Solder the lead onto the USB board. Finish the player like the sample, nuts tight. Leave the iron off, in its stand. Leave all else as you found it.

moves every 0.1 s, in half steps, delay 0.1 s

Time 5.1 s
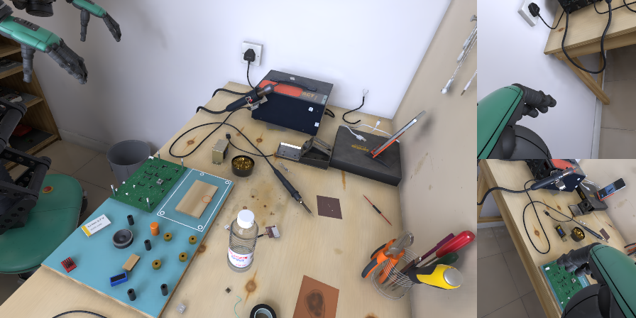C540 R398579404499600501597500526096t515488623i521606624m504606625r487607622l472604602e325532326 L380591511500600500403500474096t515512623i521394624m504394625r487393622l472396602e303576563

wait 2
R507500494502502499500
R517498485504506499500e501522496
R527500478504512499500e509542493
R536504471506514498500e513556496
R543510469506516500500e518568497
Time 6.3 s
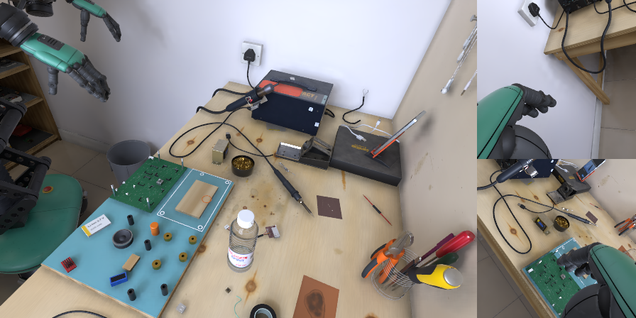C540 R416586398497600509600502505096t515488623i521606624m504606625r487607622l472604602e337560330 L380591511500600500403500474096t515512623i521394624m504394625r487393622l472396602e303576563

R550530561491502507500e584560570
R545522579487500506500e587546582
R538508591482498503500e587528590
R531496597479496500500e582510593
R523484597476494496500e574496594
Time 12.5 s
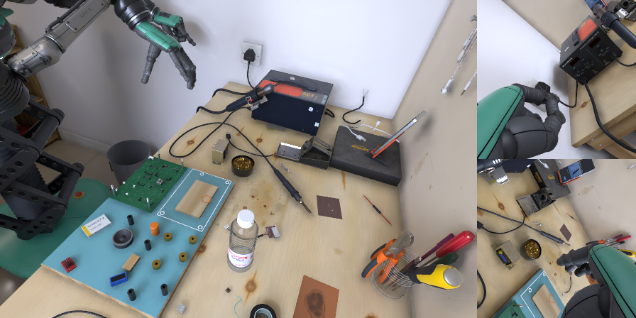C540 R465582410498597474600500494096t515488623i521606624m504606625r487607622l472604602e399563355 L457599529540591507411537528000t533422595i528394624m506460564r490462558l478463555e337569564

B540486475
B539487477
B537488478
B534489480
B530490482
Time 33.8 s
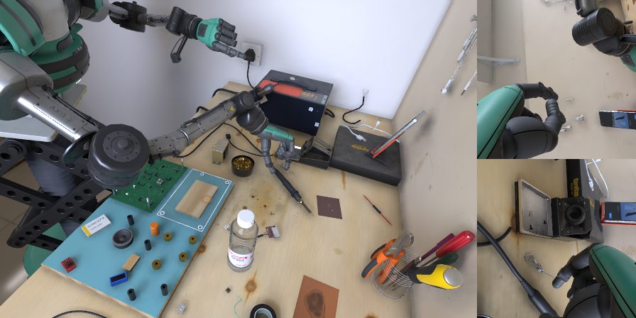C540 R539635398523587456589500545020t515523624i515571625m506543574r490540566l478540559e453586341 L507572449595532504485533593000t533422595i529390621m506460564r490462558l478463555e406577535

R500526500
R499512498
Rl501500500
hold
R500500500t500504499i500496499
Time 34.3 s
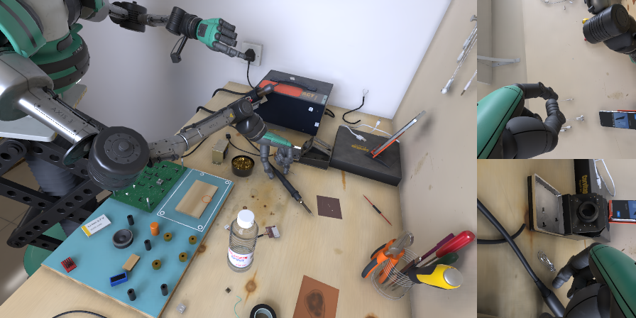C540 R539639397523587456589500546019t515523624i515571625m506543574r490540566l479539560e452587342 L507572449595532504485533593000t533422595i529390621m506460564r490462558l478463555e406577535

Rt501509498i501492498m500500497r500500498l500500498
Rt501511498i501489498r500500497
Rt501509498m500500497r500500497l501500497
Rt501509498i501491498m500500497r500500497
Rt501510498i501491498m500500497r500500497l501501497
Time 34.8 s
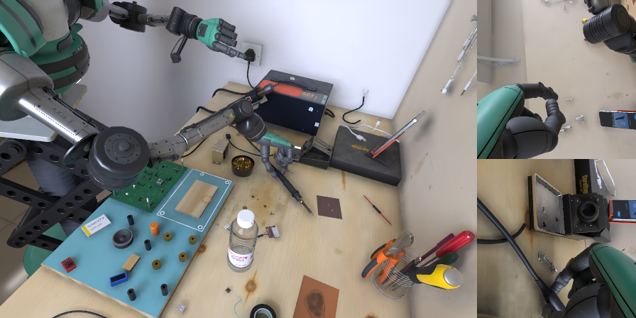C540 R539639397523587456589500546003t516534622i516561623m507543570r490540562l479539557e452587342 L507572449595532504485533593000t533422595i529390621m506460564r490462558l478463555e406577535

Ri501491497m500500497r500500497
Rt501511497i502489497m500500497r500500497l500500498
Rt501513496i502487496m500500497r500500497l500500498
Rm500500497l500500498 Lt503498500i500495498m500501505r500500501
Rm500500497r499501498l500501498 Lt513492497i499486493m500498530r500504512l500500503
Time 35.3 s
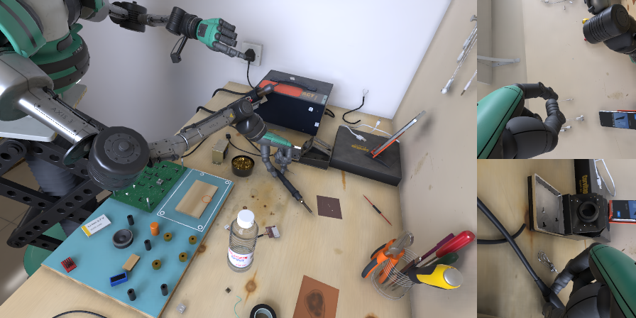C540 R539639398523587456589500546002t516535623i516560624m507544565r491540558l479540553e452587342 L507572449595532504485533593000t534421595i529389621m506460565r490462559l478463555e406577535

Rt501514496i502487496m500501498 Lt520485491i499474483m499461560r498486548l498497529
Ri502486495r500501499l500501499 Lt518480484i498474480m498402543r494435559l488465549
Lt512482481m499397509r492391522l482425533
Rt501514495i502485495m500501499r500502499l500501499 Lt502488486i499492492m500433482l484422503
Lt498494492i500497496m501481489l491454485
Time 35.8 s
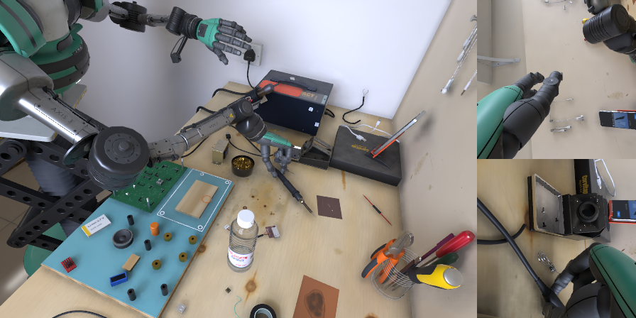C540 R539639398523587456589500546002t515535623i516560624m507545563r490541557l478541551e452587342 L507572449595532504485533593024t558398576i527358599m504358612r483367608l461396600e406577535

Lt499499498i500504504m500498498l500486490
Lt503502502i498527514m500516508r501507505l501499499
Lt506505505i497549512m500539509r503530514l503515507
Lt505506505i497547501m501549501r504550510l505535508
Li499532493m500538494r503547498l506541499
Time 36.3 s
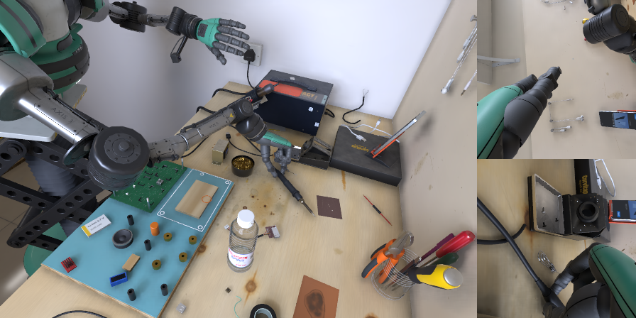C540 R539639398523587456589500546002t515535623i516560625m507545562r490542556l478542551e452587342 L507572449595532504485533593000t561401578i524405611m505394619r485389614l464400599e406577535

Lt502503502i499515494m500520494r501528494l504530492
Lt502502501m500508497r500512496l502515493
Lt503503501m500504498r500507498
hold
Lt501501500
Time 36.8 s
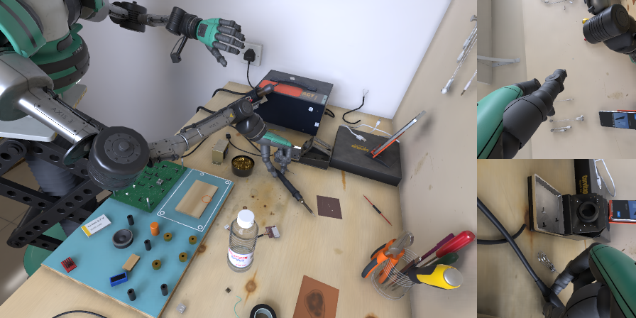C540 R539639398523587456589500546002t515535623i516560625m507545562r490542556l478542551e452587342 L507572449595532504485533593000t564404580i523420605m505415611r486421606l468431591e406577535

Rt502515495i503484494r499501500
hold
Rt502518494i503482493
R500492500i503481493
R500482500i503481492
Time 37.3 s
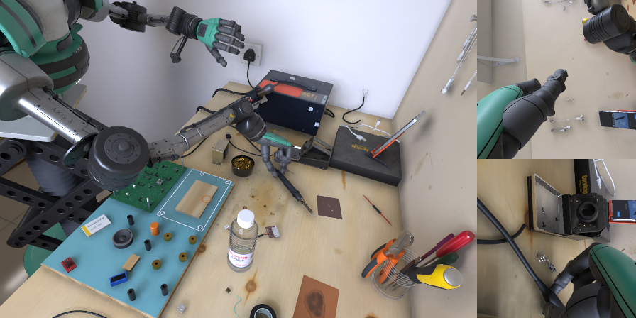C540 R539639398523587456589500546002t515535623i516560625m507545562r489543556l478542551e452587342 L507572449595532504485533593000t564405580i523420605m505415611r486422606l468431591e406577535

R500474500t502519493i503480492
R500472500
R500472500t503520492
R500474500t503521492
R498484501i504479491
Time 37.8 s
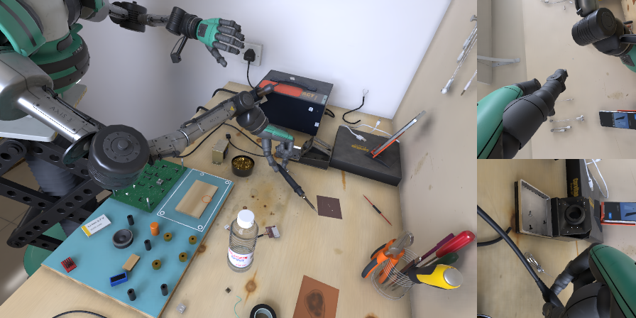C540 R539632397523587456589500546002t515535624i516559625m507545562r489543556l478542551e453585341 L507572449595532504485533593000t564405580i523420605m505415611r486422606l468431591e406577535

hold
Rt503522491i503478490
hold
Ri499478490
Rt507521492i495478490
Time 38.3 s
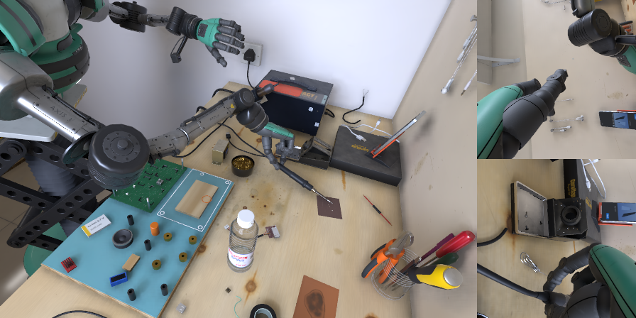C540 R539632397523587456589500546000t511538623i523558625m507545562r489543556l478542551e453585341 L507572449595532504485533593000t564405580i523420605m505415611r486422606l468431591e406577535

hold
Rt510522491i504478490
hold
hold
Rt501523491i504479491
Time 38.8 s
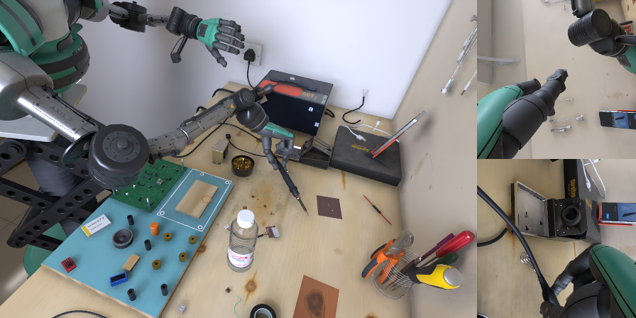C540 R539632398523587456589500546002t519535624i516559625m507545562r489543556l478542551e453585341 L507572449595532504485533593000t564405580i523420605m505415611r486422606l468431591e406577535

hold
R500494500502500501500
R496480501514504506500
R494466502525508510500
R492458502533510514500
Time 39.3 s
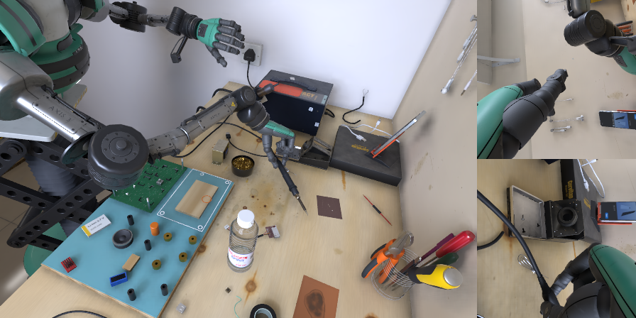C540 R539628398518591463590499543002t518535624i516559625m507545562r489543556l478542551e453585339 L507572449595532504485533593000t564405580i523420605m505415611r486422606l468431591e406577535

R492456502535512515500
R492456502538512516500
R490454503537512515500
R488452503537512513500t500523490
R487448506537512513500
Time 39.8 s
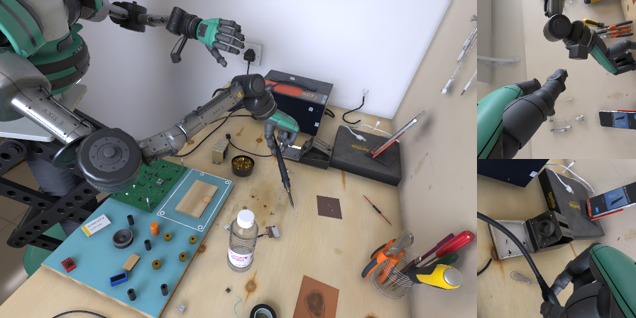C540 R536619400505599490594499535002t518535624i516559625m507545562r489543556l478542551e452584336 L507572449595532504485533593000t564405580i523420605m505415611r486422606l468431591e406577535

R486444508536514511500e495494481
R484442509536516511500
R482440509538516508500
R480440510538516508500
R480440510538516508500
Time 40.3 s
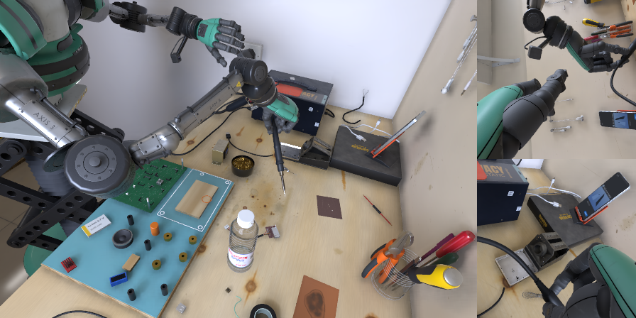C540 R531603403496597525598499520002t515535624i516559625m507545562r489543556l478542551e450584331 L507572449595532504485533593000t564405580i523420605m505415611r486422606l468431591e406577535

R480436512536516509500
R480430516531516506500
R476422519525514501500 L499500496
R473416524521514500500 L497504476
R474412526521514500500 L493510454
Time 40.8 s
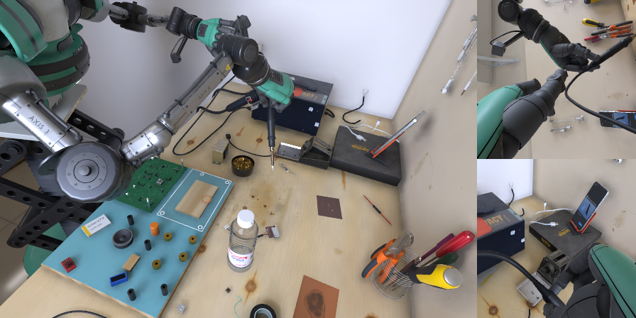C540 R526584408498587549600499506002t514536623i516559625m507545562r489543556l478542551e449584330 L507573448595532504485533593000t564405580i523420605m505415611r486422606l468431591e407578534

R476410525521516500500 L492514434
R475414523521514500500 L492516425
R477422523519512501500 L492518419
R483438519515510502500t506522491i504478490e513484511 L490518420
R490464509509506502500 L491518422
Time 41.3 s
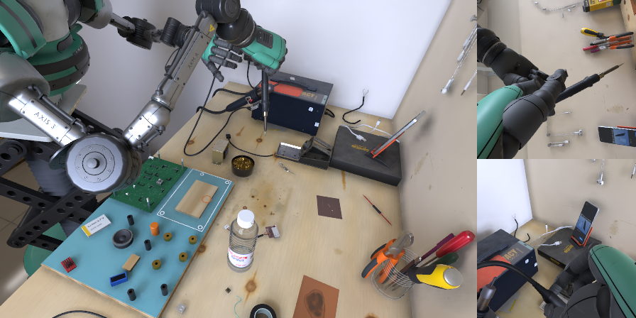C540 R520564414504578563600500494002t513535623i516559625m507545562r489543556l478542551e453581333 L505577429595532504485533593000t564405580i523420605m505416611r486422606l468431591e416590521

L491516424
L491514432
R500500500 L493512446
L496506470
hold
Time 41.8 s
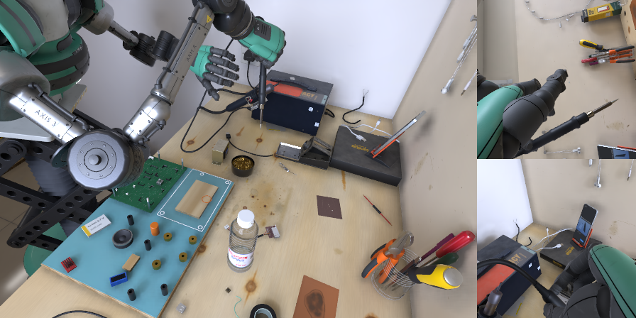C540 R520562415504577564600500493002t514535624i516559625m507545562r489543556l478542551e453580333 L504580414595532504485533593000t564405580i523420605m505416611r486422606l468431591e422598508

hold
hold
hold
hold
hold
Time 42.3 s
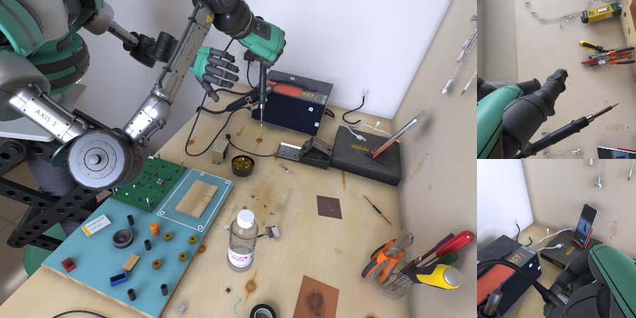C540 R520562415504577564600500494002t514535624i516559625m507545562r489543556l478542551e453580333 L504580414595532504485533593000t564405580i523420605m505416611r486422606l468431591e422598508

hold
hold
hold
Rt507523491
hold
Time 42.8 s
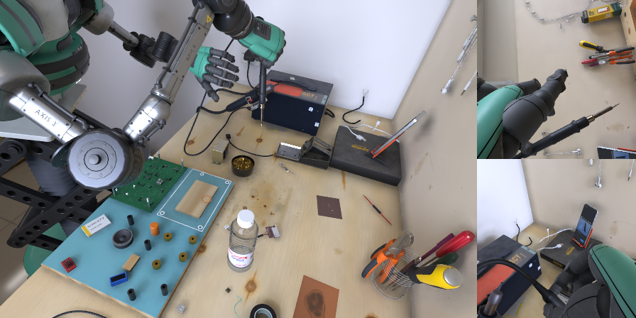C540 R520562415504577564600500494002t514535624i516559625m507545562r489543556l478542551e453580333 L504580414595532504485533593000t564405580i523420605m505416611r486422606l468431591e422598508

hold
hold
hold
hold
hold
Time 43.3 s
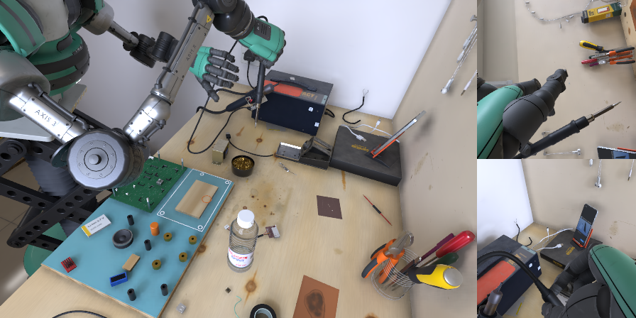C540 R520562415504577564600500494002t516535624i516559625m507545562r489543556l478542551e453580333 L504580414595532504485533593000t564405580i523420605m505416611r486422606l468431591e422598508

hold
hold
L512498499503512495500
L526498495504524491500
L534498497503530487500
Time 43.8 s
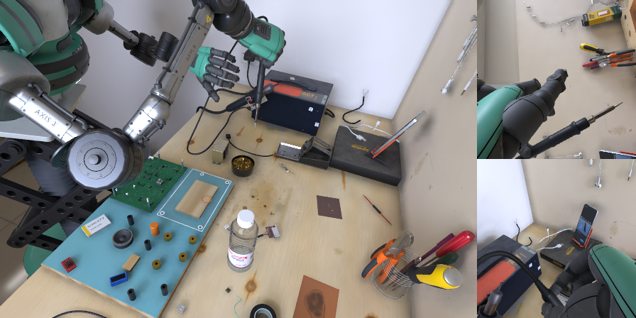C540 R520562415504577564600500494002t516535624i516559625m507545562r489543556l478542551e453580333 L505580414595530499491532594000t564405580i523420605m505416611r486422606l468431591e422597509

L536498496502534485500
L536496494502534485500
L538494494503532487500
L540498493501524489500
L542500493502516493500
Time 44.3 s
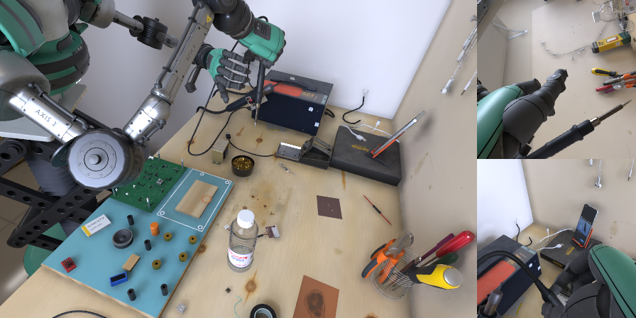C540 R520562415504577564600500494002t516535624i516559625m507545562r489543556l478542551e453580333 L515579411594518472522529593000t564405580i523420605m505416611r486422606l468431591e429582517

Rt503523490i503479491 L540504489501508498500
L540504487
L539508483
L539508485
L538506487
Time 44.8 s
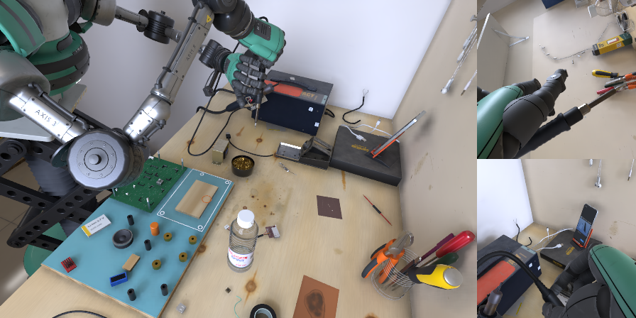C540 R520562415504577564600500494002t516535624i516559625m507545562r489543556l478542551e453580333 L526581408593517469526528592000t564405580i523420605m505416611r486422606l468431591e436577512

L534504488
L521502492
hold
hold
hold
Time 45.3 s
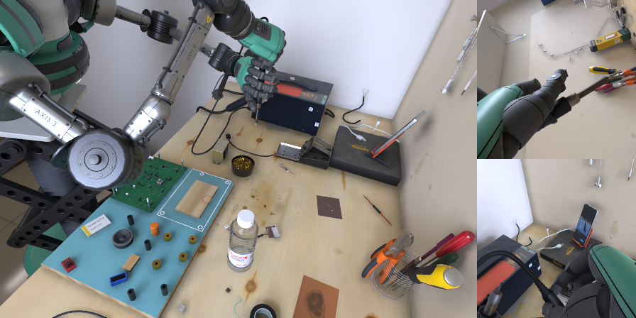C540 R520562415504577564600500494002t516535624i516559625m507545562r489543556l478542551e453580333 L531581406593517469526528593000t564405580i523420605m505416611r486422606l468431591e439576509

L500500500i500513493m500515492r501513492l502510493
hold
Li500512492m500514492r501513492l501510493
Li500510491m500511490r501511490l501508492
Li500509491m500510490r500509490l501507492
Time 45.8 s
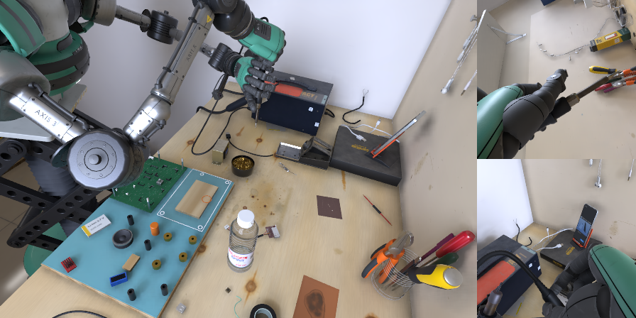C540 R520562415504577564600500494002t516535624i516559625m507545562r489543556l478542551e453580333 L531581406593517469526528593000t564405580i523436594m505434600r488439595l470444582e439576509

Li500508490m500508489r500508489l500506491
Li500506490m500507489r500506489l500505491
Li500506490m501507489r500506489l500504491
Li500505492m500507488r500506489l500500501
Li500499502m500506488r500506488
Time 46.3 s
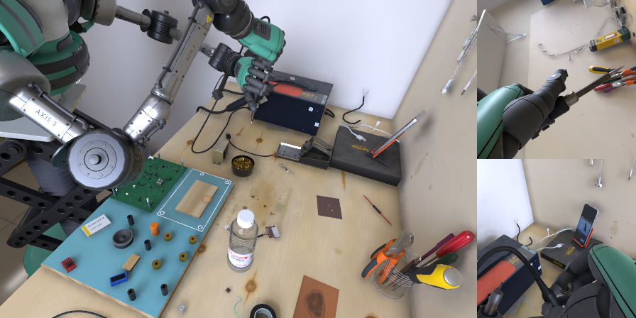C540 R520562415504577564600500494002t517535624i516559625m507545562r489543556l478542551e453580333 L531582406593518469526528593000t565405580i523446581m505447581r488450576l471452570e439576509

Li500499501m500505490r500504490l500499502
Li500500499m500500499r500500499
Lm500500499r500500499
Li500501497m500500498r500500498l500501499
Li500502497r500500498l500501498
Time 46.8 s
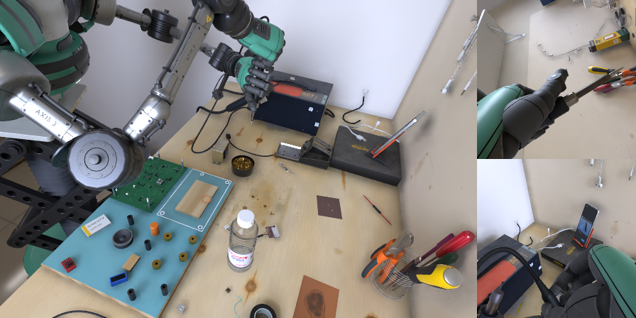C540 R520562415503577564600501494002t517534624i516558625m507545562r489543556l478542551e453580333 L531582406593518469526528593000t565405580i522446581m505450577r488453573l471451572e439575509

Li500502496m500501496r500500497
Ll500501498
Li500502496m500501496r500501496
Lm500501496l500501498
hold
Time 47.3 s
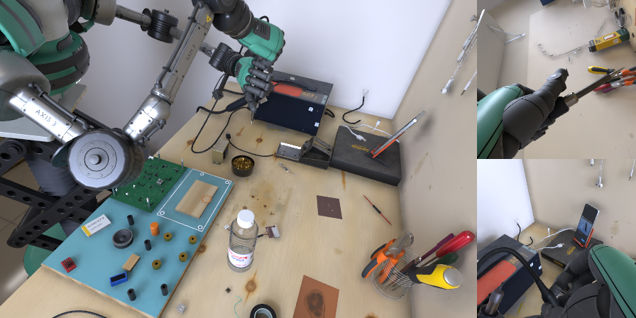C540 R519562415503577564600501494002t517534624i516558625m507545562r489543556l478542551e453580333 L531582406593518469526528593000t566405579i522448579m505451576r488453572l471453569e439575509

Li500502496m500501496l500501498
Rt501512496i502490496 Lr500501496
Rt500501500i500500501 Lm500501496l500501498
Rt500499500i500501500 Lm500501496
Rt499500500i499502500 Lm500501496l500500498
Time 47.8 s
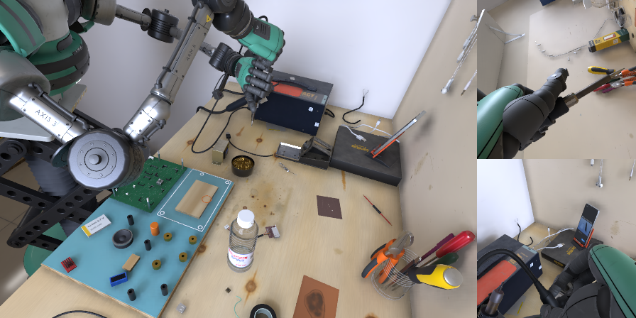C540 R519562415503577564600501494005t517531624i517558625m507545562r489543556l478542551e453580333 L531582406593518469526527593000t566405579i522449579m505452575r488455570l471454567e439575509

Rt499500499i499503499 Li500502496m500501495r500500496l500500498
Rt499500499i499504500
Rt498494499i499510501m500499504r500498503l500499503 Ll500500498
Rt497493499i499510501r501497504 Li500501496r500500497
Rt496493500m500499508r500498506l501498506 Lm500501495r500500497
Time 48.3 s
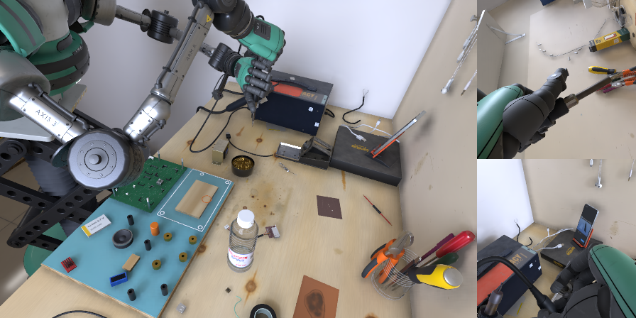C540 R520562415504577564600500494015t518525624i515566625m507544564r490541558l478541552e453580333 L531582406593518469526528593000t566405579i522450578m505453573r488455568l471454564e439576509

Rt496494500 Li500501496r500500497l500500498
Rt495495500i500502500m499500506r500500502l500500503 Lr500500497
Rm499500502r500500502l500500502 Li500501496r500500497
Rt494496500m500500502r500500502 L501498502498502501500m500500495r500500497l500500498
Rm500500502r500500502 Li500501496r500500497
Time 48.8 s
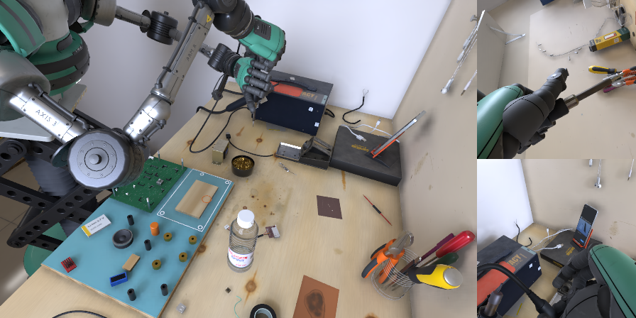C540 R520562415504576564600500493022t517521624i515572625m506544572r490540564l478540558e453580333 L530582406594517469526528593000t566405579i522450577m505454572r488457567l471454562e439577508

Rt494497501r500500502l501500501 Lm500500495r500500497
Rt493498501 Li500501496m500500495r500500497
Lr500500497l500500498
R497492490 Lm500500495
R498476478t493498500 Li500501496r500500496
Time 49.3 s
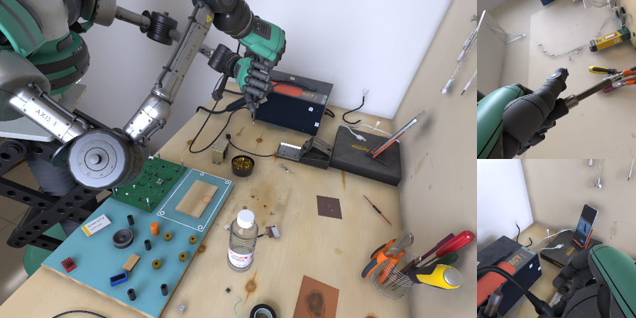C540 R520562415504576564600500493023t516520625i515572625m506543574r490540566l479539559e453580333 L531582406594517469526528593000t566405579i522451577m505455571r488457566l471455560e439577508

R502464462498498499500
R509464456494494500500t495501499 Lm500500495l500500499
R523478456487488499500t503502500 L487496506i500501496r500500497
R542498457479480498500t505503500 L465492516l500500499
R553514460474474497500 L443490528r500500496
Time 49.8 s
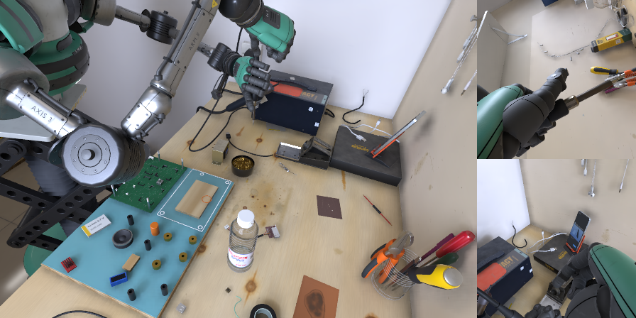C540 R524556404500582558600499501022t513520625i515572625m506543574r490540566l479539559e455574331 L528581407593517468526528592000t566405579i522452576m505456571r488458564l471455559e437577511

R558520463472472497500 L431488534i501501495l500500499
R554520464472474497500 L425486535m501500495
R549520468474476497500 L423484536l500500499
R537514475481482497500 L429486534i500501495
R518508489 L436488530l500500499
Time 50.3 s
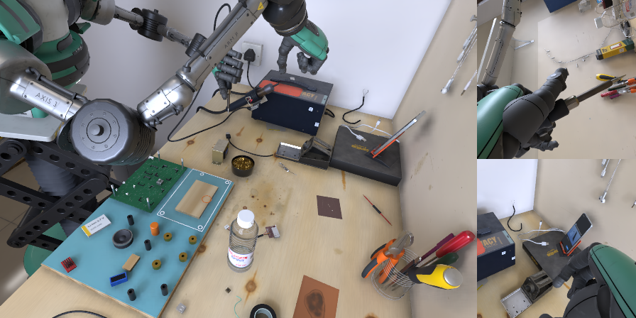C540 R537562395491592537597500523021t514522625i515572625m506543574r490540566l479539559e459566334 L510577416593517468526529592000t566405579i522453576m505457570r488459564l471455559e424579524

L454492521502500499500
R498500501 L476494511r500499496
Ll500500499
hold
Lr500499496
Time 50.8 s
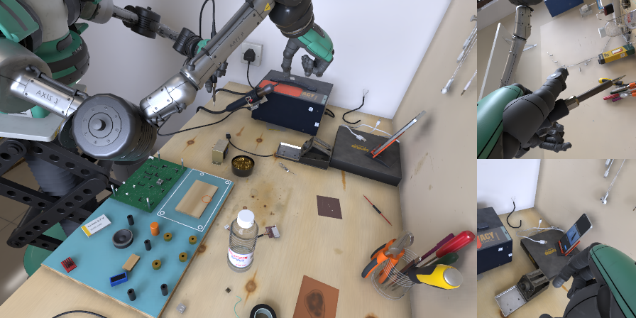C540 R538562395491593536597500524021t514522625i515572625m506543574r490540566l479539559e459566334 L503576419593517468526528592000t566405579i522453576m505457570r488459563l471456559e419578527

Ll500500498
hold
R500498500
R500498500 Lr500499496
hold
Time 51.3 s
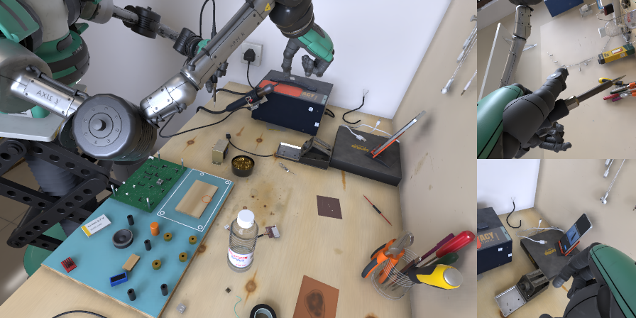C540 R538562395491593536597500524021t514522625i515572625m506543574r490540566l479539559e459566335 L504576419593517468526528592000t566405579i522454576m505457570r488460563l471456558e419578527

hold
hold
hold
hold
Lr500499496
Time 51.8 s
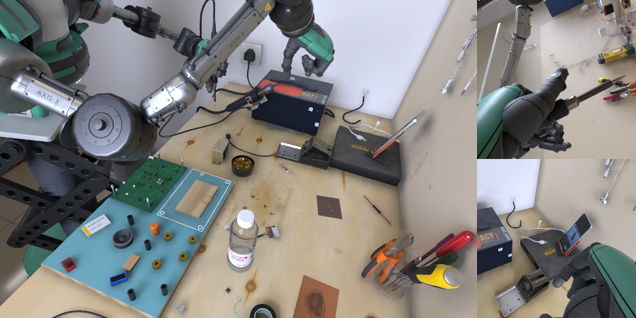C540 R538562395491593536597500524021t514522625i515572625m506543574r490540566l479539559e459566335 L504576419593517468526528592000t566405579i522454576m505457570r488460563l471456558e419578527

hold
hold
Lm500499495
hold
Rt501500500
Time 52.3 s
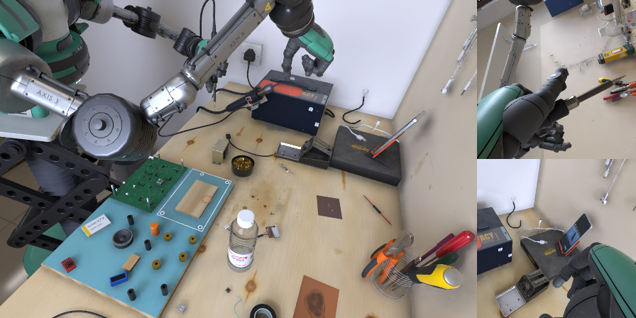C540 R538562395491593536597500524021t514522625i515572625m506543574r490540566l479539559e459566335 L504576419593517468526528592000t566405579i522454576m505457570r488460563l471456558e419578527

Rt501494501i500507501
Rt500482501i499519501
Rt500472500i500526500
Rt500473497i500525497
Ri501514497
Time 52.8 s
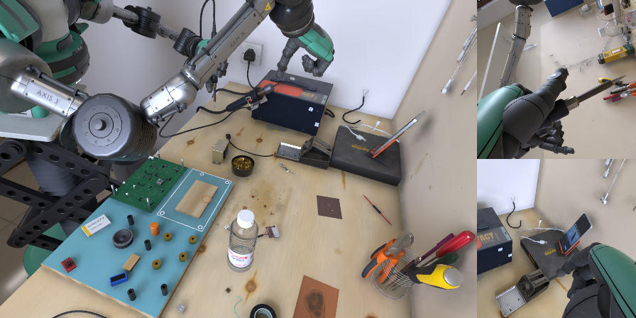C540 R538562395491593536597500524061t515496625i515600626m506544574r490540566l479539559e459566335 L504576419593517468526528592000t566405579i522454576m505457570r488460563l471456558e419578527

Rt500492498
hold
Ri500501500
hold
hold
R504522505495494497500t500509501i500496501
